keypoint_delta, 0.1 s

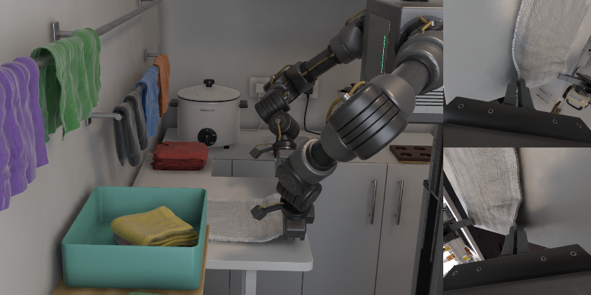R 183 621 1537, -1 79 -61, 2 61 79, 3. L 171 620 1309, 1 78 62, 2 -62 78, 6. Base. Camera 645, 0 30 95, 100 -1 0

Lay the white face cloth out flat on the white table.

R501499500500496494501505505 L499499501501493509500508490 B500500500
